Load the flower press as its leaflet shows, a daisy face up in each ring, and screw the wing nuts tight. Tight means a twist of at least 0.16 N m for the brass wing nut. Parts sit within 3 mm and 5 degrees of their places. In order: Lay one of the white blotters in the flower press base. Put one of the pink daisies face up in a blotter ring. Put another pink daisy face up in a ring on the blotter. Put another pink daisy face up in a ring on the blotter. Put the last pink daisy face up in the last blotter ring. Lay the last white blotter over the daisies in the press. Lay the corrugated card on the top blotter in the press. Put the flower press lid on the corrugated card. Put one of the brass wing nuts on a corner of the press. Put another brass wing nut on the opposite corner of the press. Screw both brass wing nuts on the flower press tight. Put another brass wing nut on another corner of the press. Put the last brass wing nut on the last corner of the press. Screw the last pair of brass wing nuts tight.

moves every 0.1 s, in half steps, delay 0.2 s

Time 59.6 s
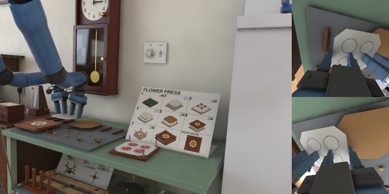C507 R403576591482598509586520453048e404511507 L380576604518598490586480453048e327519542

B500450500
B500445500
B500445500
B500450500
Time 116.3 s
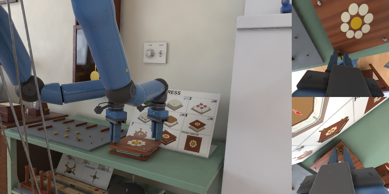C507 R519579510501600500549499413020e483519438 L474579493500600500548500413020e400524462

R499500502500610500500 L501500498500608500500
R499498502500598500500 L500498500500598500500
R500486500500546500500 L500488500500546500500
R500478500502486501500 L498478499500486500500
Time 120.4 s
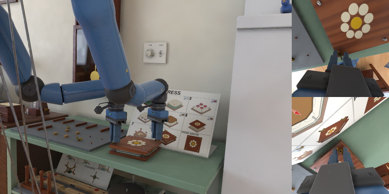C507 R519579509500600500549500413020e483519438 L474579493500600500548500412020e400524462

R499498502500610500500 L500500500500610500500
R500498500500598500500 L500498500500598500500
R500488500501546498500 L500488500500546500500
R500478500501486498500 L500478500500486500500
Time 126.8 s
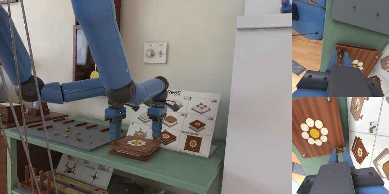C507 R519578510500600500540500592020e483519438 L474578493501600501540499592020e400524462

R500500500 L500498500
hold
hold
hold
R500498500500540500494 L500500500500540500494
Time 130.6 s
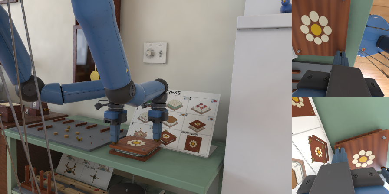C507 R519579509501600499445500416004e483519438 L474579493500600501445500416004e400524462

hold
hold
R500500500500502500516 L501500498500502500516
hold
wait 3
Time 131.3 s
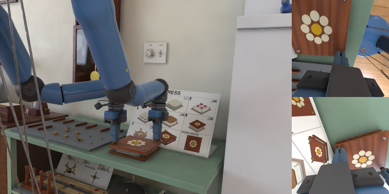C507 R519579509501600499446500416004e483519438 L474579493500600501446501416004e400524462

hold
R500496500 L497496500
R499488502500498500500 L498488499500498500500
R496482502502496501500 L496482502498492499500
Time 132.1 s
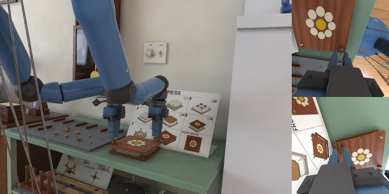C507 R519575509500600500449500414020e483519438 L471575496500600500454500411020e399525463

R470500503 L434504581500464500500
R448502506 L433504582500464500500
R421504508500498500500 L434504581500466500500
R403504509 L434504581502466501500
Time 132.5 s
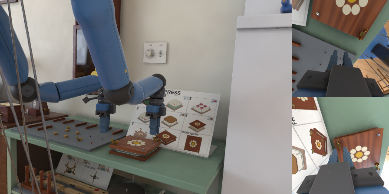C507 R515574510500600500451500413020e482519438 L458575513501600500480500402020e394526466

R397502510 L434502581502464501500
R397504510 L436502582500464500500
R398504513 L436504582500464500500
R398504513 L436504582502464501500
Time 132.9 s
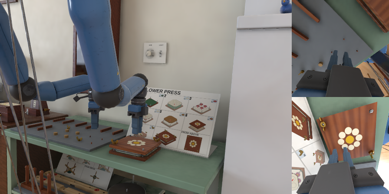C507 R494575512500600500452500412020e474522435 L444576531501600500507500400020e390526471

R396504512 L436502582502464501500
R397504510 L434502581502464501500
R397504510 L434504581500464500500
R398504513 L435504579500466500500
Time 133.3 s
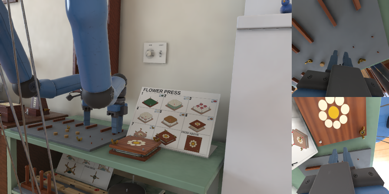C507 R471576515500600500452500412020e466523435 L429577549501600500535500406020e388524480

R396504512 L438502579502466501500
R399504511 L444502571502470501500
R402502511 L459500551500478500500
R411502508 L474500531500486500500
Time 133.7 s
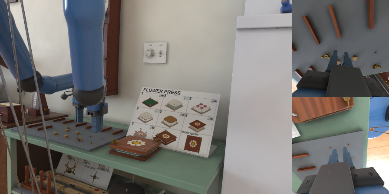C507 R447577518500600500452500412020e459521438 L415578567501600500558500419020e386519491

R434502505 L489498514
R460500503 L499498502502498501500
R483498502
L501500498
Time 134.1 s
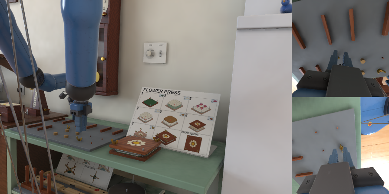C507 R430578519500600500452500412020e451518442 L410578573501600500565500424020e385516497

R500500500
hold
R500502500
R500510500
R500520500
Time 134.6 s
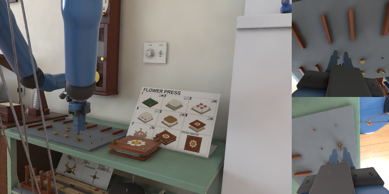C507 R429578520500600500452500412020e450518442 L410578573500600500565500424020e385516497

R500532500
R500536500
R500528500
R500516500
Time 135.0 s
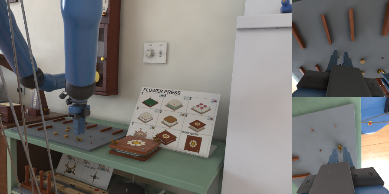C507 R429582520500600500452500412020e450518443 L410578573500600500565500424020e385516497

R500506500
hold
R500500500
hold
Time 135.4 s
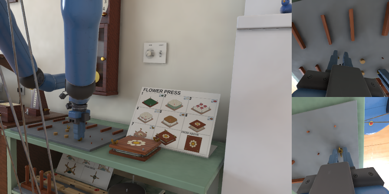C507 R429587520500600500452500412020e450517443 L410578573500600500565500424020e385516497

R500498500500498500480
R500498500
R500500500500500500500
hold
hold
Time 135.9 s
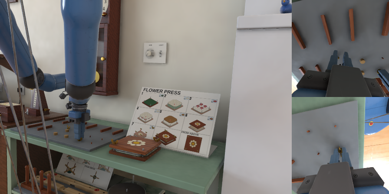C507 R429587520500600500452500412006e450517443 L410578573500600500565500424020e385516497

hold
R500498500
R500490500 L496500499500496500500
R501478498 L492498497500492500500
R504460498 L485498494500488500500
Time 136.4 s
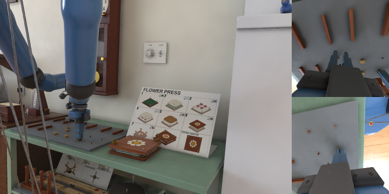C507 R429586520500600500452500412003e450517443 L410578573500600500566500424020e385516497

R512448494500496500500 L479498492500484500500
R532452481500488500500 L477500490500482500500
R553466470498482499500 L476498492500480500500
R572482461498476499500 L476498492500480500500
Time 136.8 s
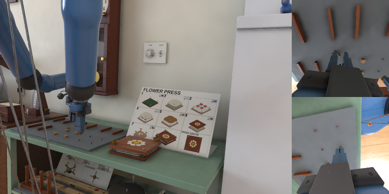C507 R431577519500600501454500411003e451518442 L406578572500600500573500432020e383517495

R581492456500472500500 L479498492500482500500
R585496454500470500500 L485500494500486500500
R585496454498470499500 L491500496500484500500
R585498454498470499500 L496500499500456500500
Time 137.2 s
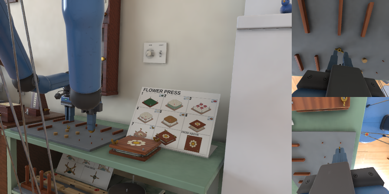C507 R447573510500600501472500404003e457524433 L401577570501600500582500443020e380519493

R585498454500470500500 L498500499500428500500
R585496454498470499500 L500498500500418500500
R585496454500470497500 L500498500500416500500
R585496454501470498500 L500498500500414500500
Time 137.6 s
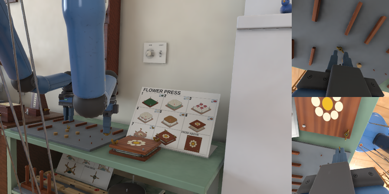C507 R466573500499600500495500400003e463527422 L401578569500600500598500479020e380520492

R585496454500470500500 L500500500500414500500
R585496454498470499500 L500500500500416500500
R584496455498470499500 L500500500500424500500
R581496459498472499500 L500500500500454500500
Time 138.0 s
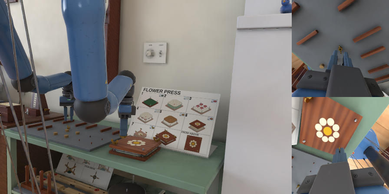C507 R485572489499600500518501402003e467529414 L401578570500600500590500543020e380520492

R575496461500474497500
R554498471500480497500
R533498482500478500500
R515498494500450500500
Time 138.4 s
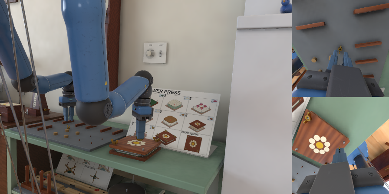C507 R502571480500600500538500408003e469530410 L401578570500600500575500567020e380520492

R504498498500418500500
R500498500498406499500
R500500500500404500500
R499500502500402500500
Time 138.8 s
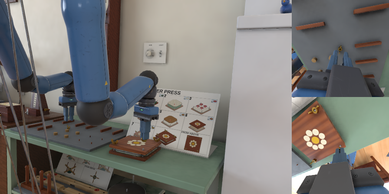C507 R505571479500600500581500441003e469530410 L401578570500600500575500566020e380520492

R500500500500402500500
R500498500500402500500
R500500500500404500500
R500500500500404500500
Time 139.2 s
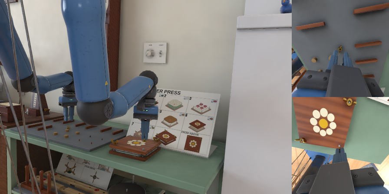C507 R505571479500600500600500503003e470530410 L401578570500600500575500566020e380520492

R498500499500402500500
R498498499500402500500
R500498500500412500500
R500500500500448500500
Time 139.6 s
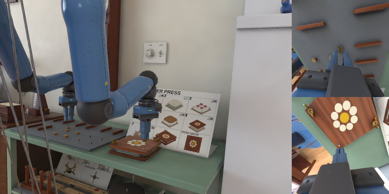C507 R505571479500600499572500570003e470530410 L401578570500600500575500566020e380520492

R500500500
hold
hold
L500508500500498500500
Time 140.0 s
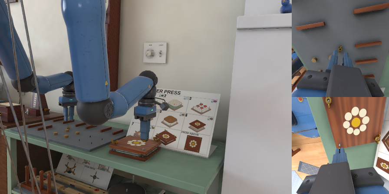C507 R505571479500600499546501589003e470530410 L401578570500600500575500566020e380520492

L500520500
L500530497500498500500
L500536500500496500500
L500530500
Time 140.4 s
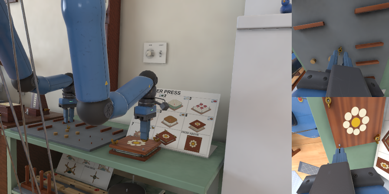C507 R505571479500600499546500589003e470530410 L401581570500600500574500567020e380519492

L500518500
hold
hold
hold
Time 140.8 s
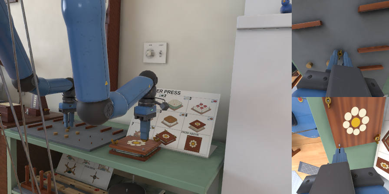C507 R505571479500600499546500589003e470530410 L401586570500600500573500568020e380519493

hold
L500500500500500500480
hold
hold
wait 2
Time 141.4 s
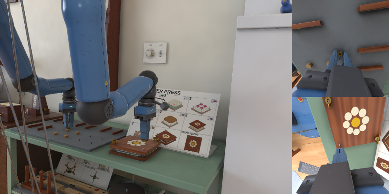C507 R505571479500600499546500589003e470530410 L401586570500600500573500568016e380519493

hold
L498496499
L498488499
L501472498
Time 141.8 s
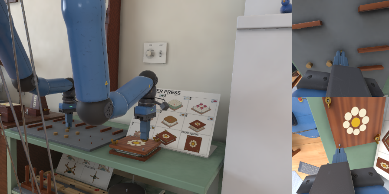C507 R505571479500600499546500589003e470530410 L401586570500600500573500568002e380519493

L505452496
L521446488500498500500
L542458477500494500500
L564474468500492500500
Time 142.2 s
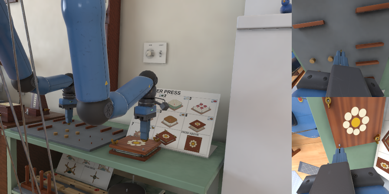C507 R505571479500600499546501589003e470530410 L403577568500600501573500569002e381520491

L579486459498492499500
L587494455498490499500
L588496453500490500500
L587496455500490500500
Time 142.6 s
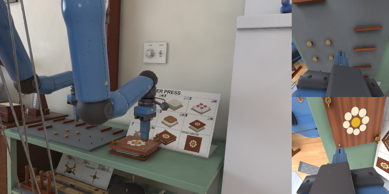C507 R505571479500600499546500589003e470530410 L417574561500600500569500573002e384521488

L587496455498490499500
L588496456500490497500
L588496456501490498500
L588496453500490500500
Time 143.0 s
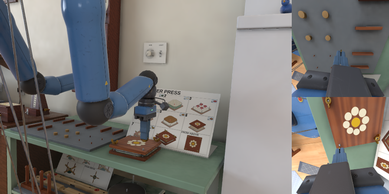C507 R505571479500600499546500589003e470530410 L436573551500600500563500578002e391521485

L588494453500490500500
L587494455498492499500
L587496455498492499500
L587496455501490498500
